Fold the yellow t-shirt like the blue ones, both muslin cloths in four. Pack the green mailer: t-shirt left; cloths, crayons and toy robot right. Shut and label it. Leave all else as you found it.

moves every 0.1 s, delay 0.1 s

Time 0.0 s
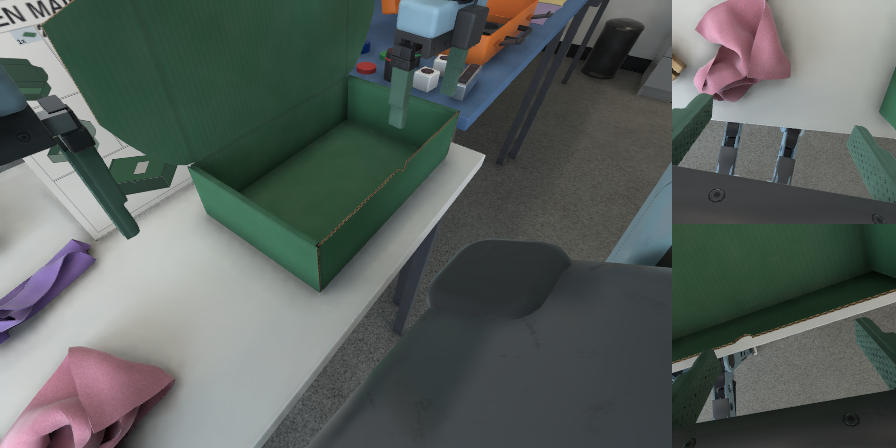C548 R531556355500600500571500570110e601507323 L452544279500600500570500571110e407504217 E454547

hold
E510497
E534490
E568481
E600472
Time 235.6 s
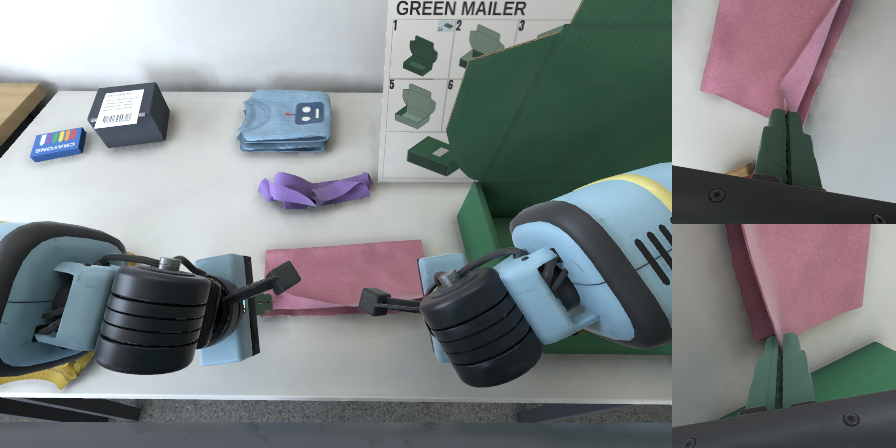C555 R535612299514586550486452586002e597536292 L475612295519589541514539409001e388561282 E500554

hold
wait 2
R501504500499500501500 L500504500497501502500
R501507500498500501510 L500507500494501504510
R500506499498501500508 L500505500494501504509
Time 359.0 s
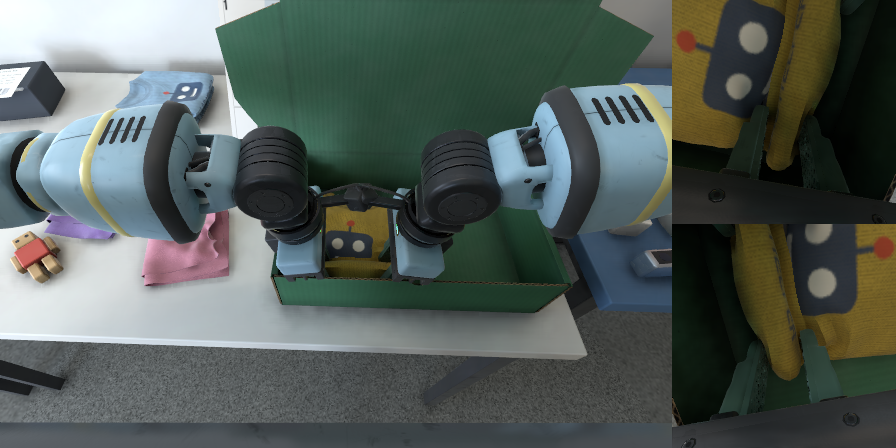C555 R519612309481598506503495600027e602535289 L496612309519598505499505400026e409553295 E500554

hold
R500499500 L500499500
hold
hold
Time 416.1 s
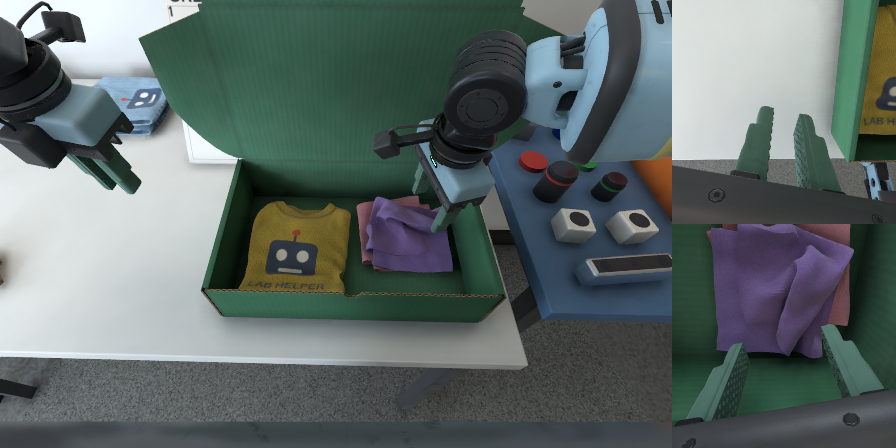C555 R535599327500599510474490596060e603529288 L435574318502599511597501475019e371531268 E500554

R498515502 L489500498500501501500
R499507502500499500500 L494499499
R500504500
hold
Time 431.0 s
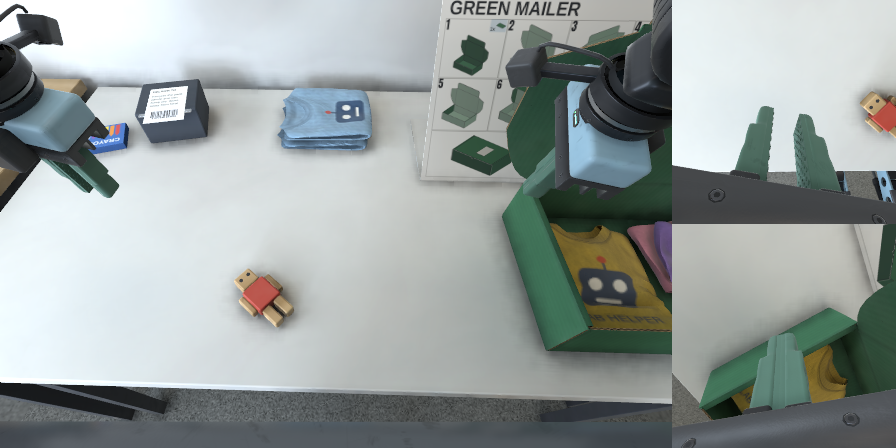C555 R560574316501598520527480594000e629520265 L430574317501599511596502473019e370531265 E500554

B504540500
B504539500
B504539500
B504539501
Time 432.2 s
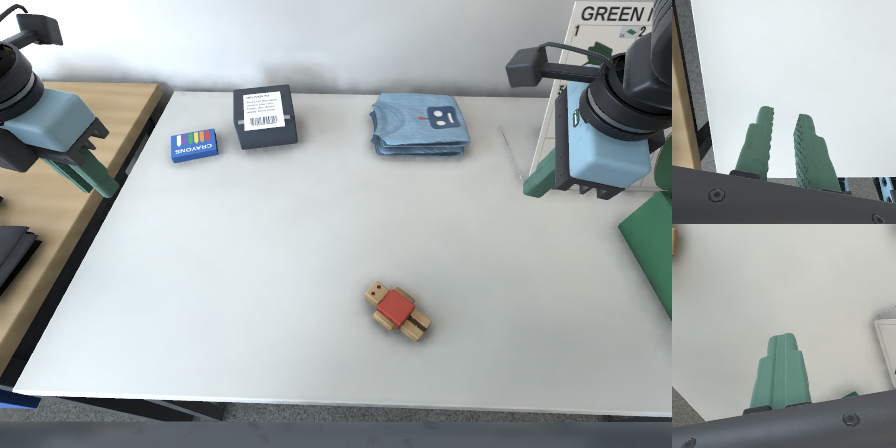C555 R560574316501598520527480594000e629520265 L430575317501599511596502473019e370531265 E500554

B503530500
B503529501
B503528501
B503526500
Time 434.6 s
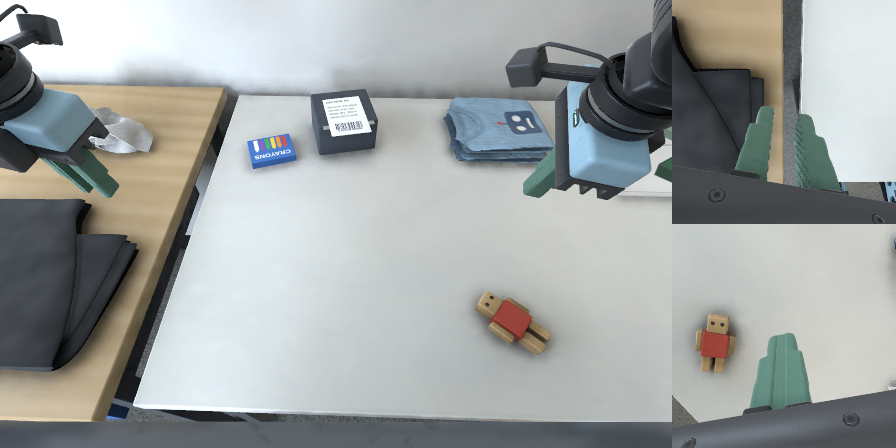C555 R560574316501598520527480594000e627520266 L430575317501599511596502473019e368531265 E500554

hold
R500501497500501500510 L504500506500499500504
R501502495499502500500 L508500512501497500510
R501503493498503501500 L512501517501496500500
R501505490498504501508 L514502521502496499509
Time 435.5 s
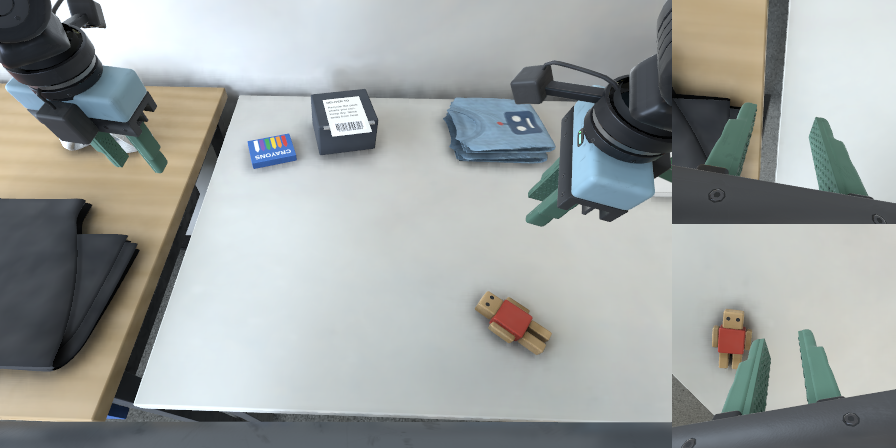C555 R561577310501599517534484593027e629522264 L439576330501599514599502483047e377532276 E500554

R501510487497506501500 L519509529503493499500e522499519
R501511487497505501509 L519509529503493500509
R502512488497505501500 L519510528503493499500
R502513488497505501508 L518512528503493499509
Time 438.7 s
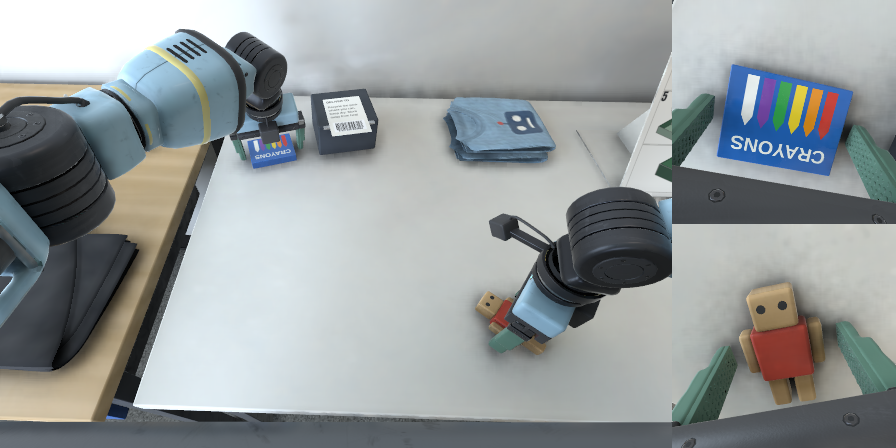C555 R564618291500600500566500576082e632539262 L469617381493596525596500527108e435552300 E500554

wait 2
R500500500500500500496 L500500500500500500496
hold
R500500500500500500496 L500500500500500500496
L500500500500500500496
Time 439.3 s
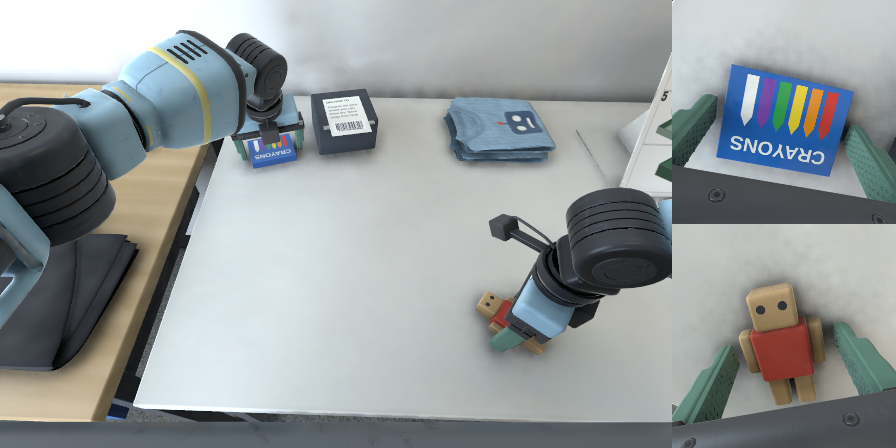C555 R564618291500600500566500576074e632539262 L469617381493596526596500527101e435552300 E500554

R500500500500500500496 L500500500500500500496
L500500500500500500496
R500500500500500500496 L500500500500500500496
L500500500500500500496
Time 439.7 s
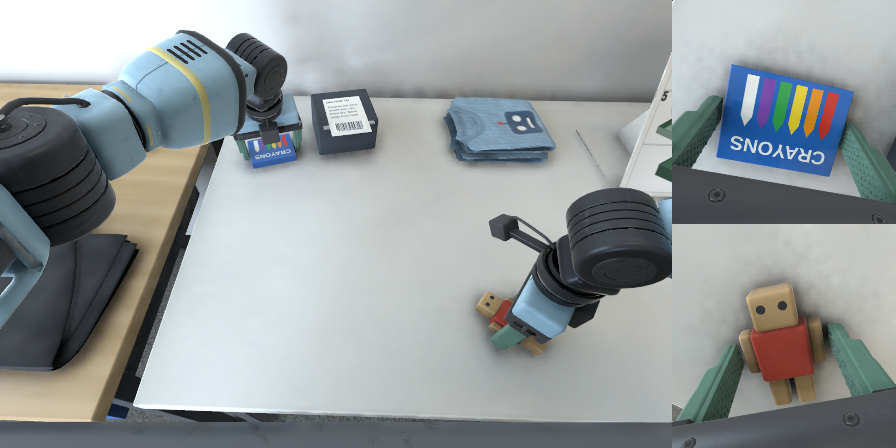C555 R564618291500600500566500576070e632539262 L469617381493596526596500527096e435552300 E500554

R500500500500500500496 L500500500500500500496
L500500500500500500496
R500500500500500500496 L500500500500500500496
hold
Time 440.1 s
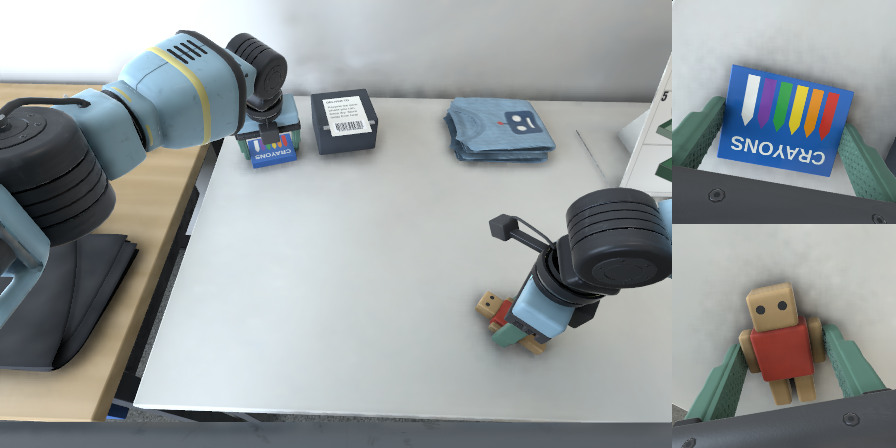C555 R564618291500600500566500576060e632539262 L469617381493596526596500527089e435552300 E500554

R500500500500500500496 L500500500500500500496
hold
R500500500500500500496
L500500500500500500506
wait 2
R500494500 L500493499
R500487501e502491498 L501486497
R500480501 L501480495500499500500
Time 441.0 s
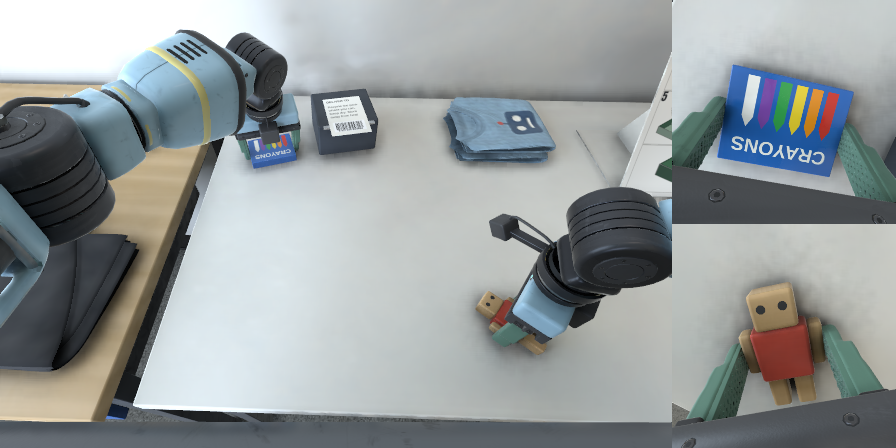C555 R564617290500600500566501575060e632539262 L469616380493596525596500527089e434552300 E500554

R500476502 L501477492e489484502
R500474504500496500500 L501473488499502500500
R501472506500492500500 L502472484499504500500
R501472508500489500500 L501473478499505500500
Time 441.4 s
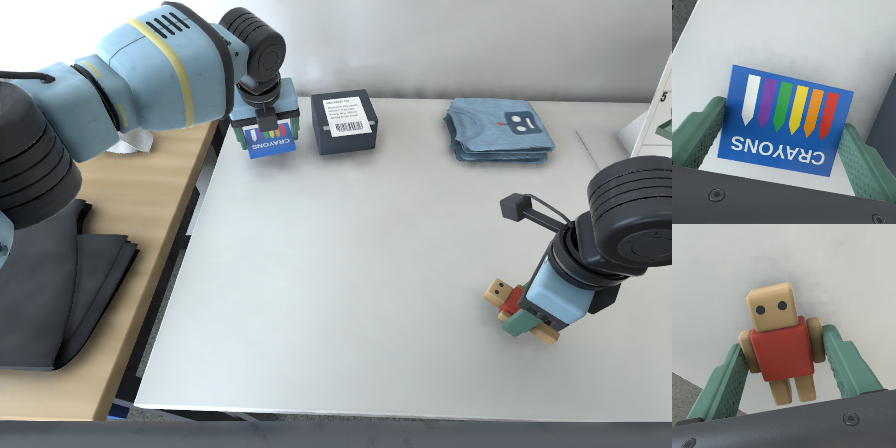C555 R564607292499600500564501577060e633534261 L469607377493596525596500527089e428546300 E500554

R502473510500488499500 L501473474500505500500
R502475511500487499500 L501475471500505500500
R502478511500487500500 L502478469499506500500
R502482511501488500500 L502482468499506500500e477488493
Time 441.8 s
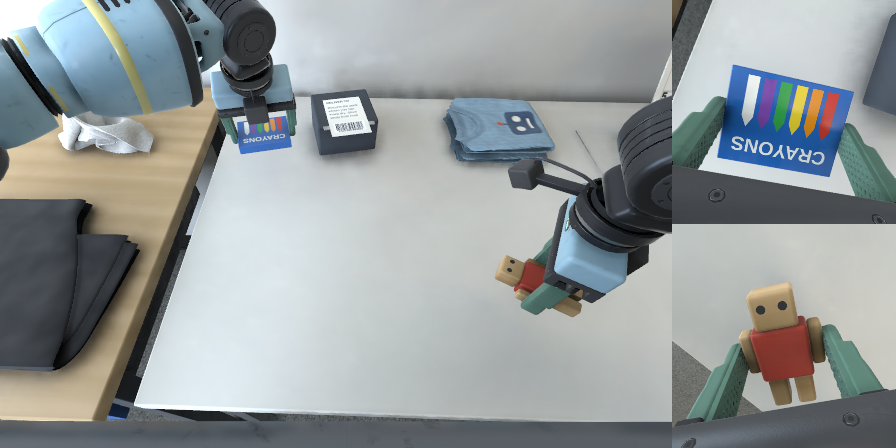C555 R564595295500600499549501587059e633530260 L470595366495596526598500519089e416540299 E500554

R502485510501489500500e498491501 L503485469500505500500e481488494
R501486509500489500500 L504487468499505500500e483489493
R501487509500489500500 L505487468499505500500e486492494
R501489509500490500500 L506488467499505500500e487493494
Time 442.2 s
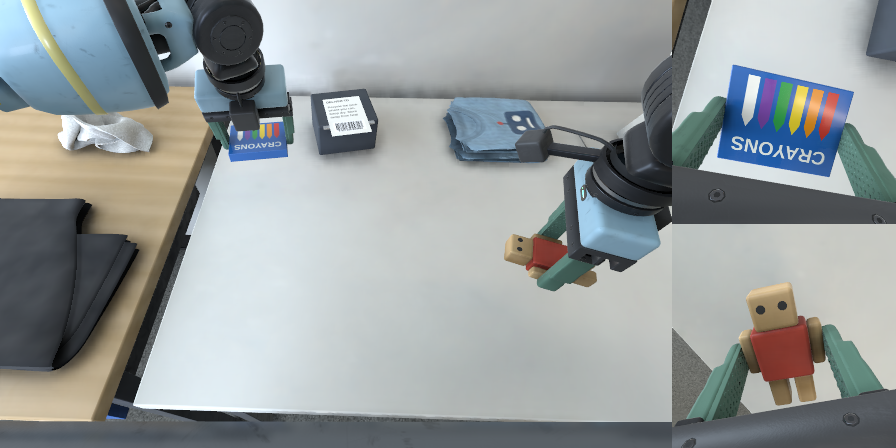C555 R565588300500600500533500594060e632526260 L471588353497596526599500511089e407535296 E500554

R502490509500490500500 L507490466500505500500
R502491509501490500500 L508491466500505500500
R501493509501490500500 L509493466499505500500
R501495508500491500500 L508494469499504500500
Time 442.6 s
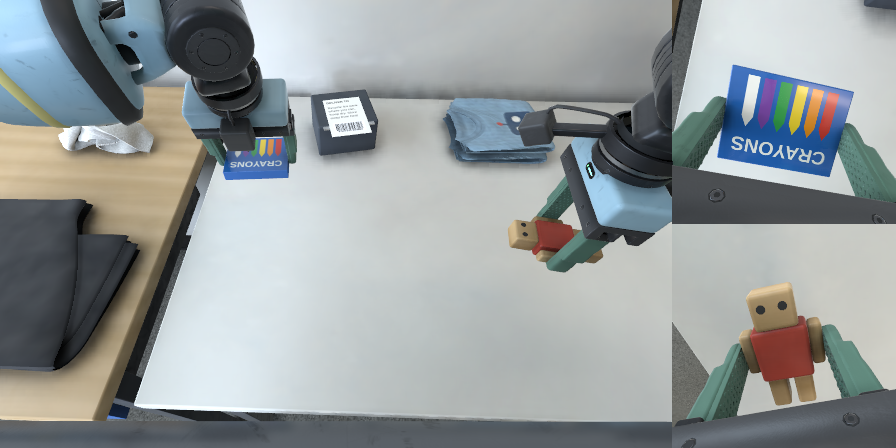C555 R566583304499600500516500599060e631525262 L474584336499596526600500502089e402532293 E500554

R501497506500492499500 L507497473500503500500
R501498505500494499500 L506499478500503500500
R500499503500496500500 L505499484
R500500502 L503499491499501500500e501496500
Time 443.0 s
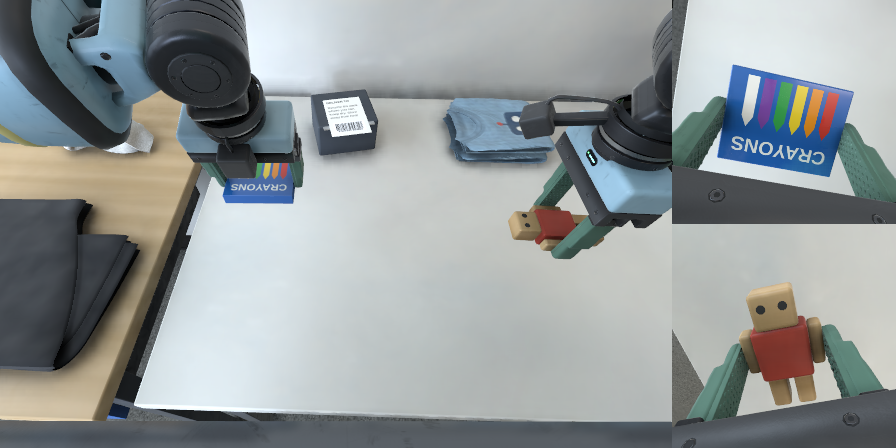C555 R566582306500600500506500600060e630525263 L476582326500596526600500498089e401532293 E500554

hold
hold
hold
hold
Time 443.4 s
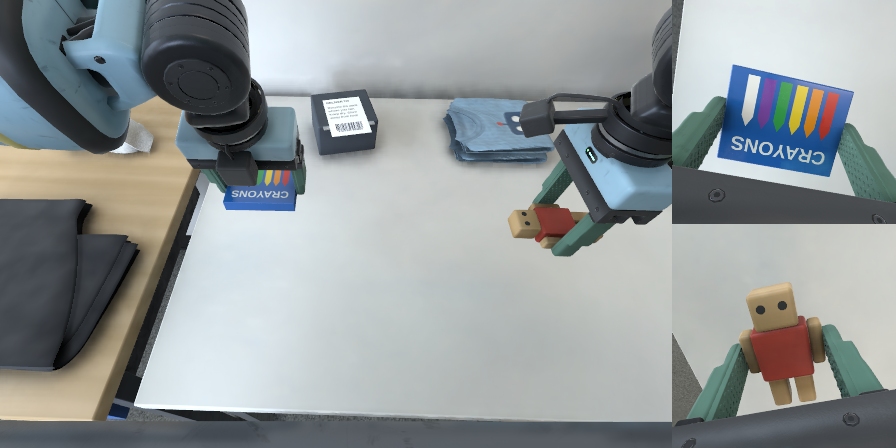C555 R566582307500600500504500600060e630525263 L477582324500597526600500497089e401531293 E500554

B500498500
B500496500
B499495500
B499494500
B499492500
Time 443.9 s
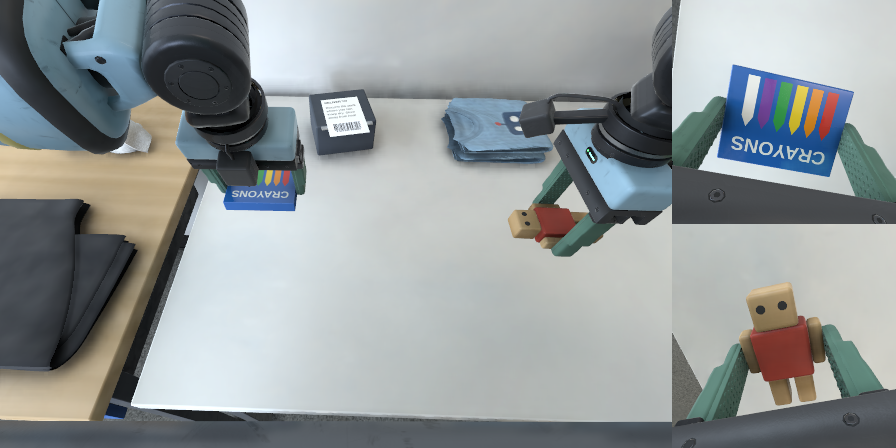C555 R566582307500600500504500600060e630525263 L477582324500597526600500497089e401531292 E500554

B499489500
B499488500
B499486500
B498485500
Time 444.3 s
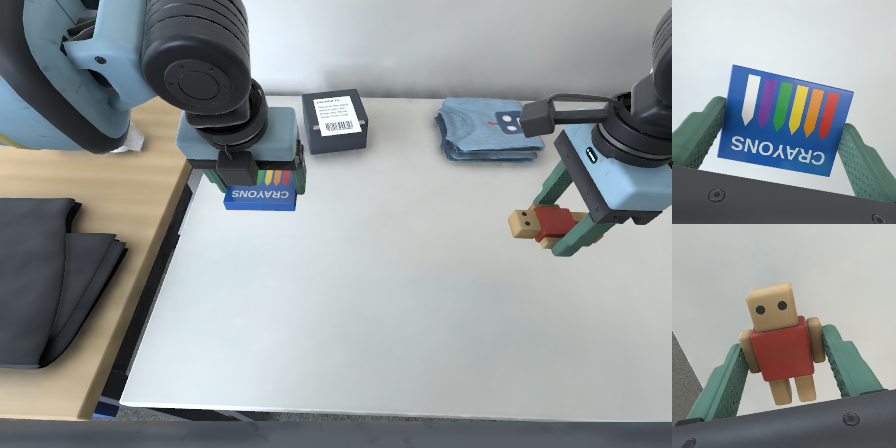C555 R566582307500600500504500600060e630525263 L477582324500597526600500497089e401531293 E500554

B498483500
B498482500
B498480500
B497478500
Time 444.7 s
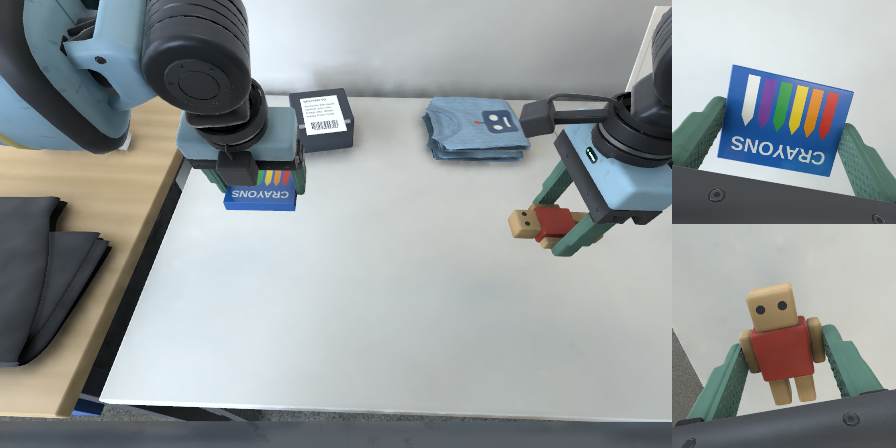C555 R566582307500600500504500600060e630525263 L477582324500597526600500497089e401531293 E500554

B497477500
B497476499
B498474499
B497473500
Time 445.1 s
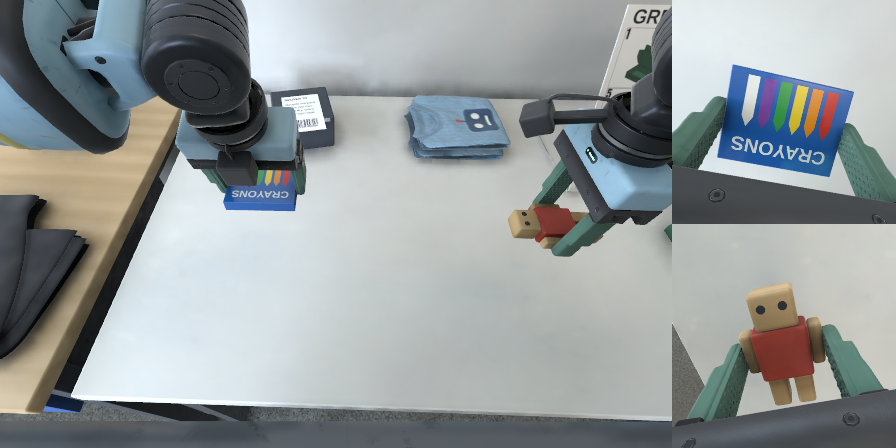C555 R566582307500600500504500600060e630525263 L477582324500597526600500497089e401531293 E500554

B497472500
B497471500
B497469500
B496468500
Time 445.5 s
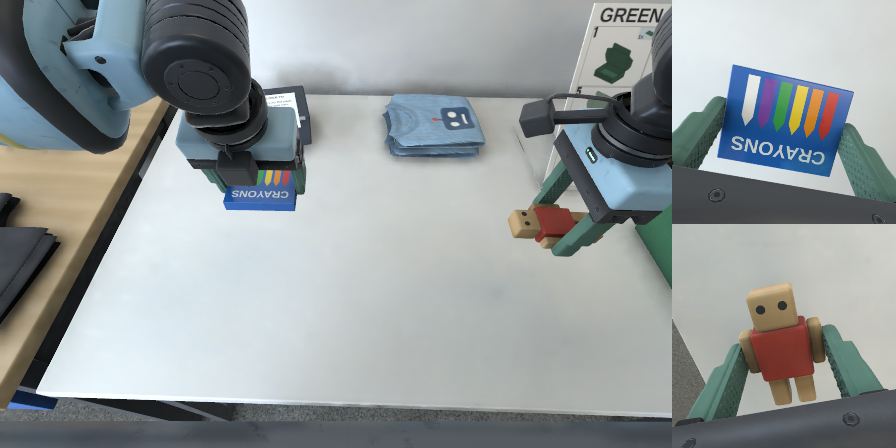C555 R566582307500600500504500600060e630525263 L477582324500597526600500497089e401531293 E500554

B496467500
B496466500
B496465500
B496464500
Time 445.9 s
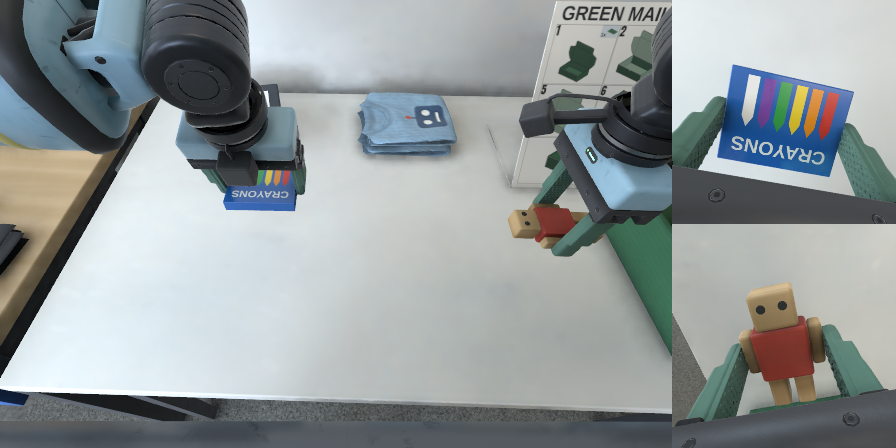C555 R566582307500600500504500600060e632525263 L477582324500597526600500497089e403531292 E500554

B496463500
B496463499
B496462499
B496461500
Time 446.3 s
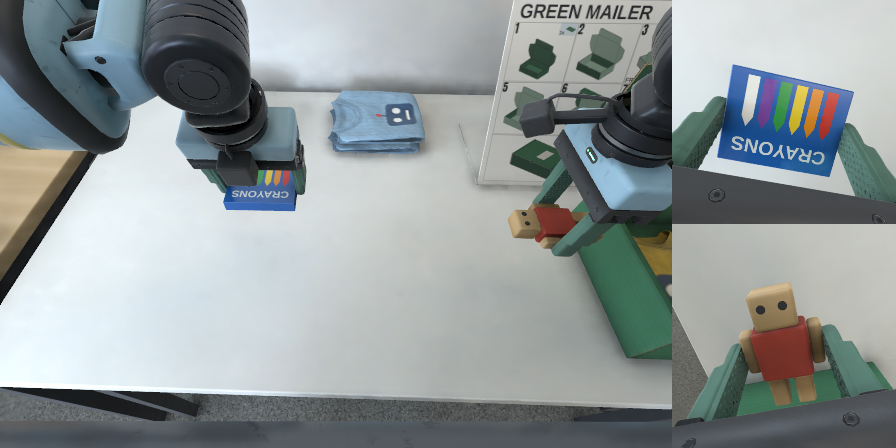C555 R566582307500600500504500600060e632525263 L477582324500597526600500497089e403531292 E500554

B496461500
B496461500
B496460500
B495459500
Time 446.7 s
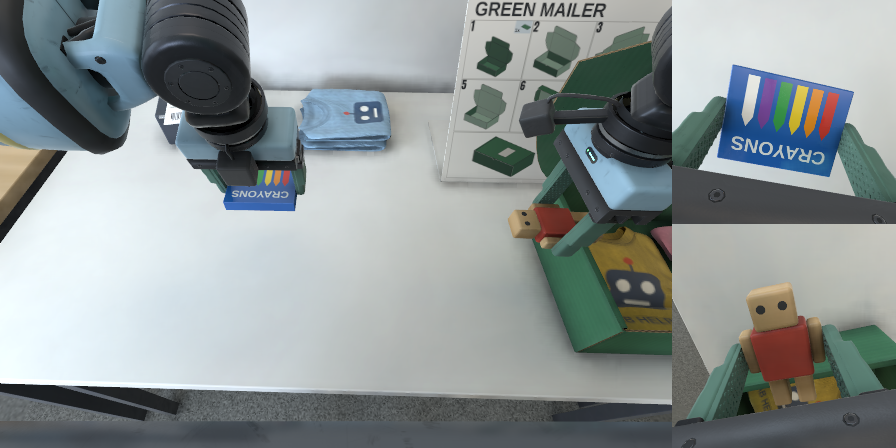C555 R566582307500600500504500600060e632525263 L477582324500597526600500497089e403531292 E500554

B495459500
B496459500
B496459499
B495459499
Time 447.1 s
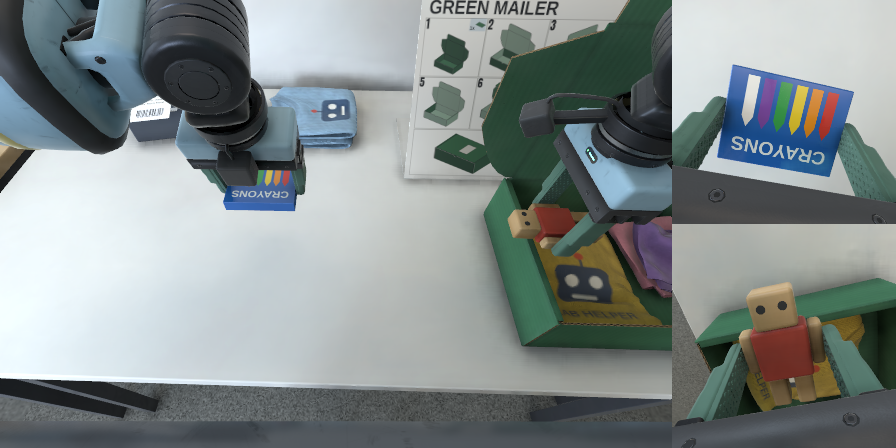C555 R566582307500600500504500600060e630525263 L477582324500597526600500497089e401531293 E500554

B495460500
B496460500
B496459500
B496459500
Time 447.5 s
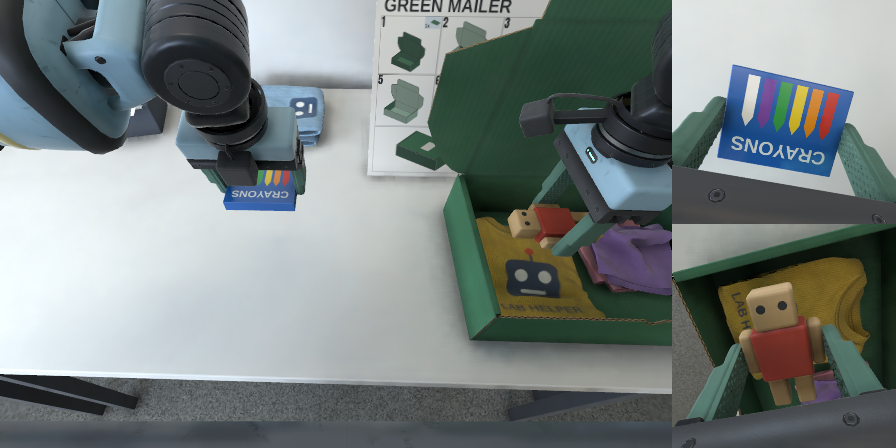C554 R566582307500600500504500600060e630525263 L477582324500597526600500497089e401531293 E500554

B495460500
B495461500
B496461500
B496461500
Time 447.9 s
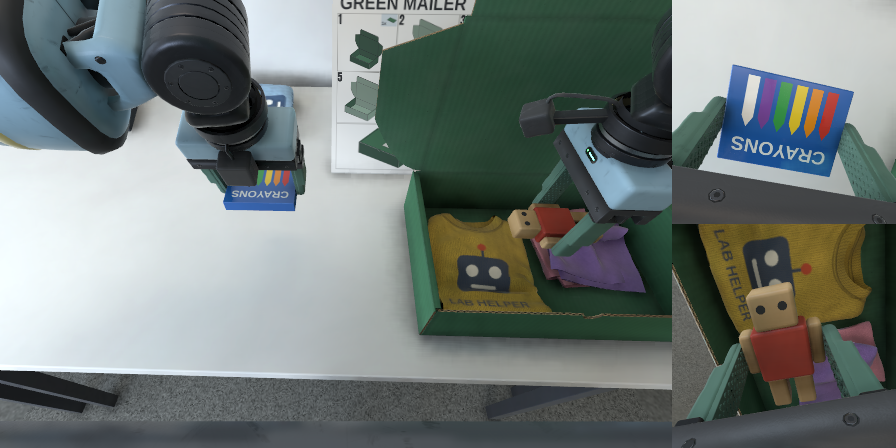C555 R566582307500600500504500600060e630525263 L477582324500597526600500497089e401531293 E500554

B496462499
B496463499
B496464500
B496465500
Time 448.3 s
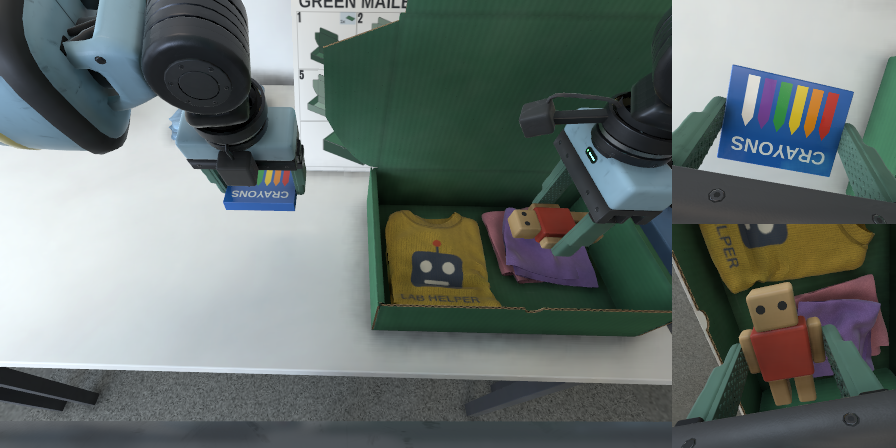C555 R566582307500600500504500600060e632525263 L477582324500597526600500497089e403531292 E500554

B496465500
B496466500
B497467500
B497469500
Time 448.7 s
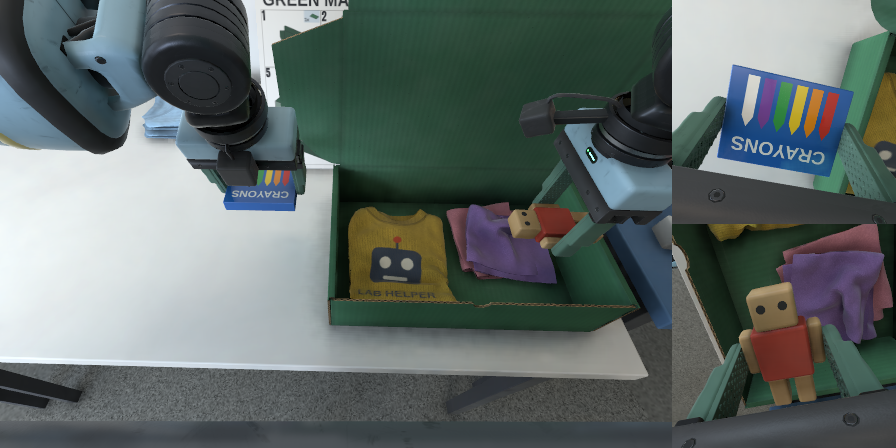C555 R566582307500600500504500600060e632525263 L477582324500597526600500497089e402531292 E500554

B497470500
B496471500
B497472499
B497473499
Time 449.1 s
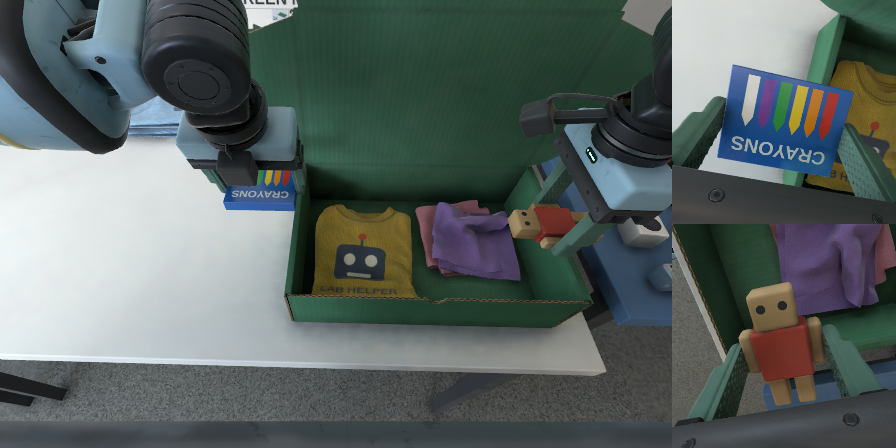C555 R566582307500600500504500600059e632525263 L477582324500597526600500497089e402531292 E500554

B497475500
R500500500 B497476500
B498477500
B498479500
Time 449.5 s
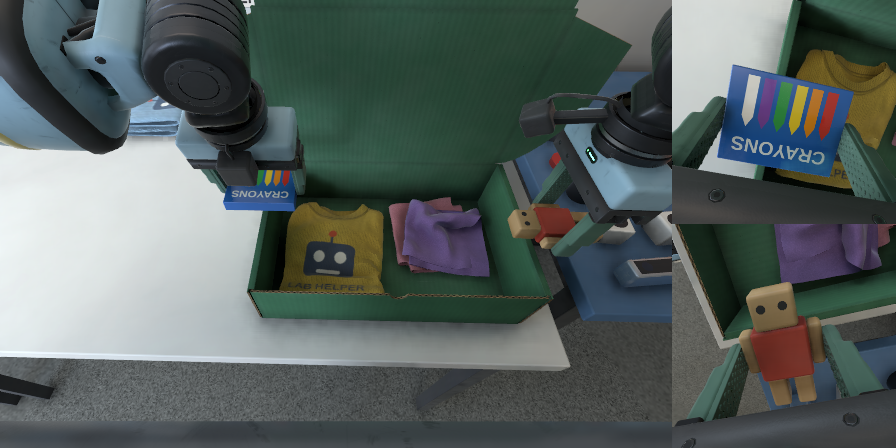C555 R566582307500600500504500600059e631525263 L477582324500597526600500497089e402531293 E500554

B498481500
B498482500
B498484500
B498485500
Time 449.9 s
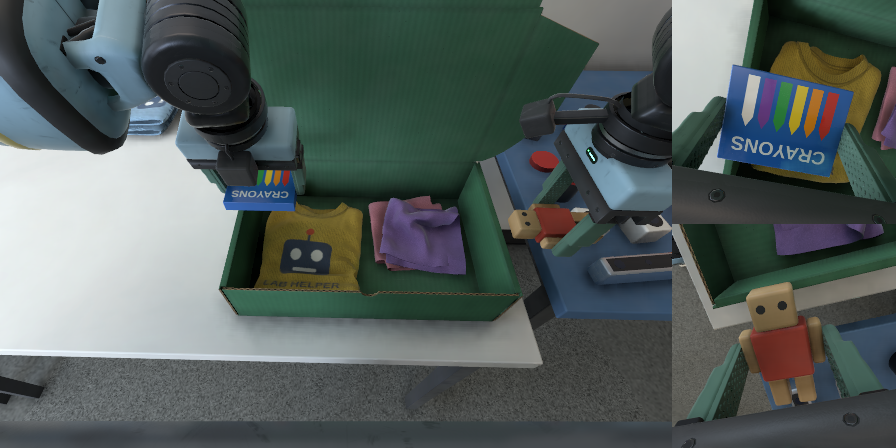C555 R566582307500600500504500600059e631525263 L477582324500597526600500497089e402531292 E500554

B499487500
B499489500
B499490500
B499492500
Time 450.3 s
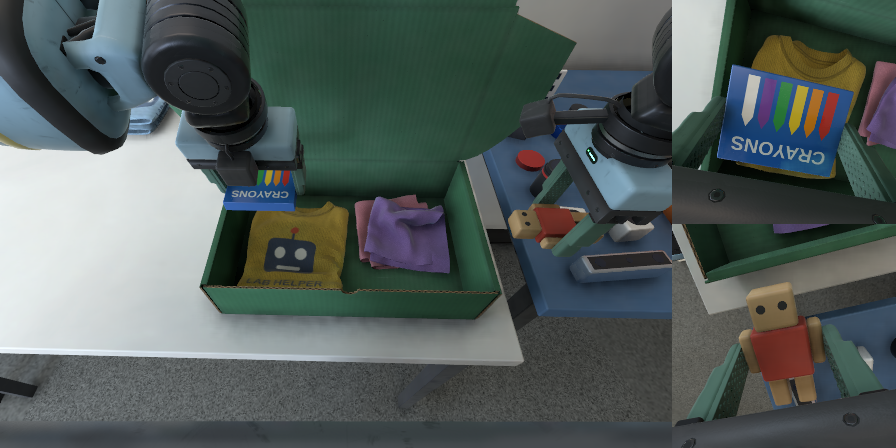C555 R566582307500600500504500600059e630525263 L477582324500597526600500497089e401531293 E500554

B499494500
B499495500
hold
hold
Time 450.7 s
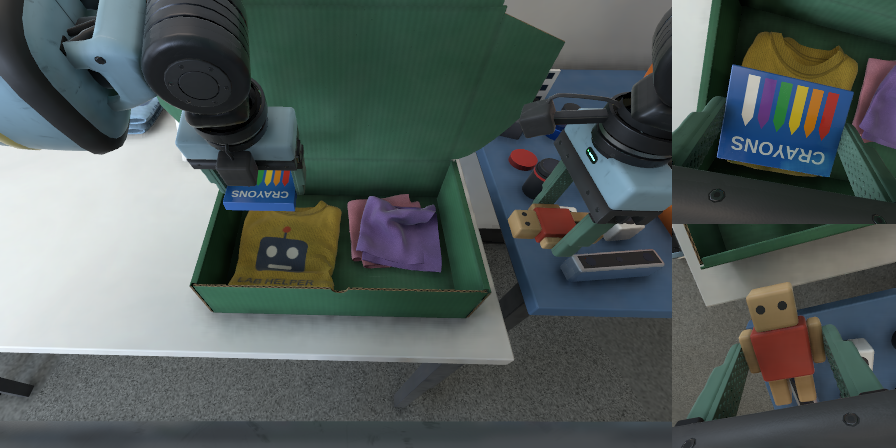C555 R566582307500600500504500600059e630525263 L477582324500597526600500497089e401531293 E500554

hold
hold
hold
hold
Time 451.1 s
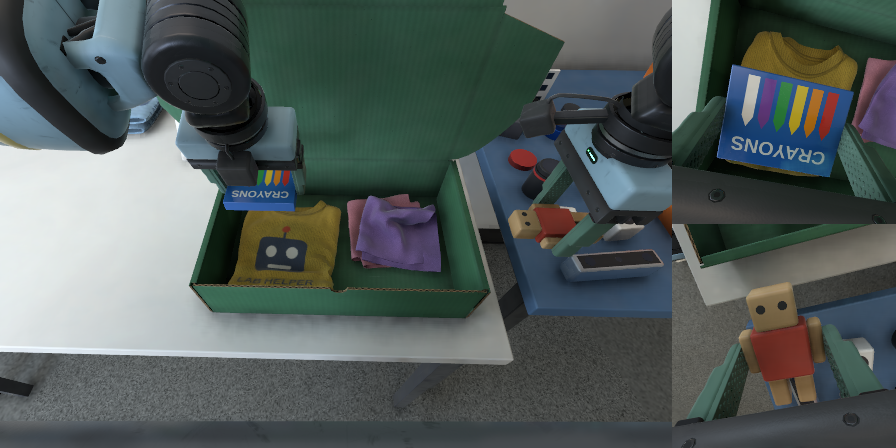C555 R566582307500600500504500600059e630525263 L477582324500597526600500497089e401531293 E500554

L506500501
L512500502
L517500504
L521500505
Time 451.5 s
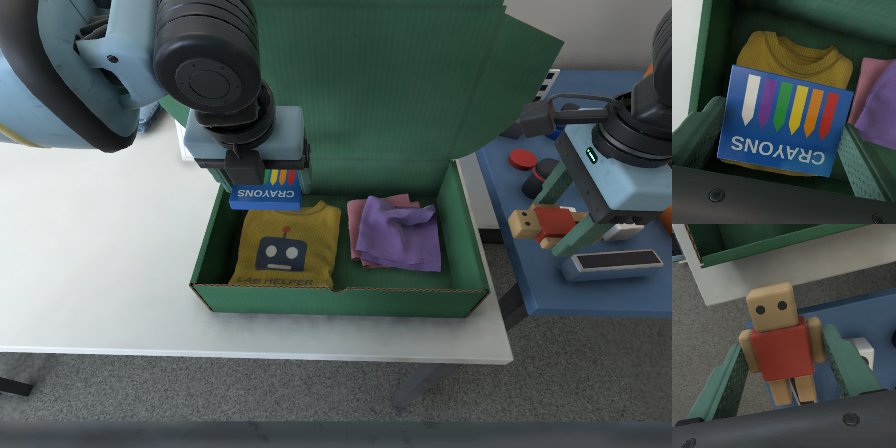C555 R566582307500600500504500600059e630525263 L480582324500597526600500497089e403531294 E500554

L525501506
L528501506
L530501507
L530501507e529498507
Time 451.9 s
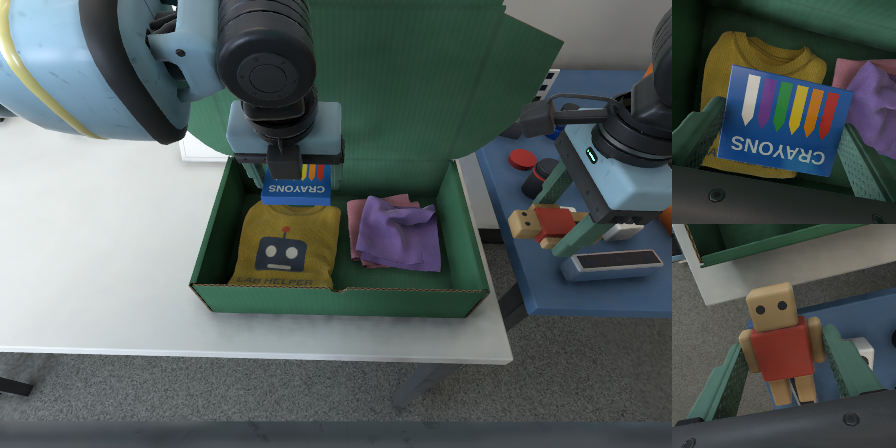C555 R566582307500600500504500600059e630525263 L492583327500597525600501497089e417532298 E500554

L529502507e529499506
L528503508e528501505
L527503508e525501503
L527503508
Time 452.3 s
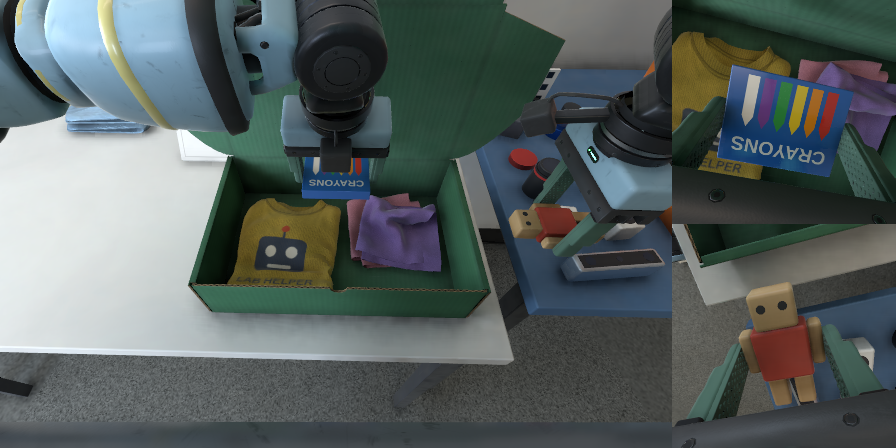C555 R566582307500600500504500600059e630524263 L504583330500597525600501497089e429531300 E500554

L527505508
L528509508
L529512509
L528516509
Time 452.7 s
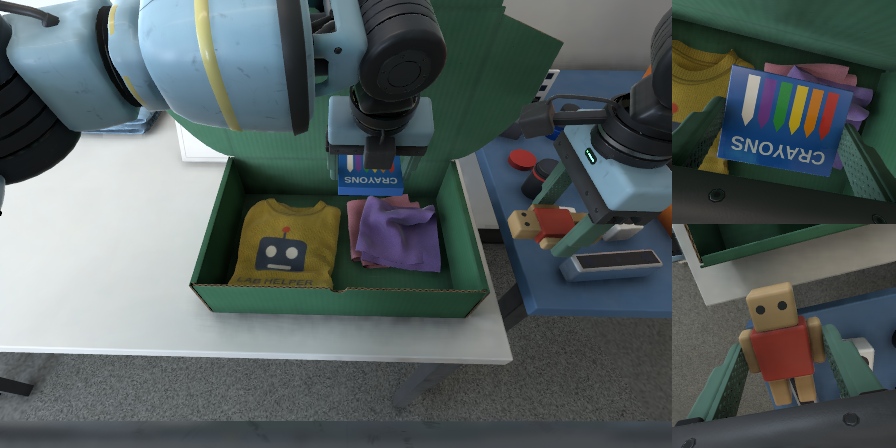C555 R566582307500600500504500600059e630525263 L515586333500597525600501497089e439533301 E500554

L523519508
L518521507
L511523505e512510498
L505524502e506510499
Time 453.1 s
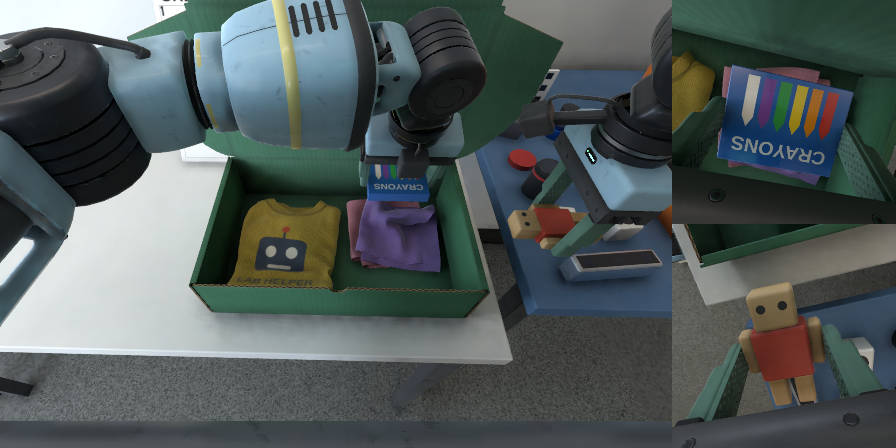C555 R566582307500600500504500600059e630525263 L525594336500597525600501497089e451539300 E500554

L501523502e501511499
L501521501
L501519500
L500514500
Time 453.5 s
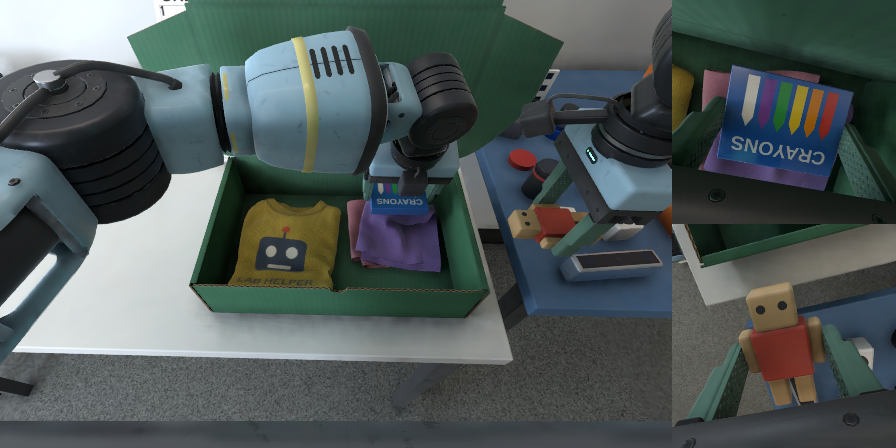C555 R566582307500600500504500600059e630525263 L527605337500597526600500497089e453545299 E500554

L500507500
L500502500
hold
hold
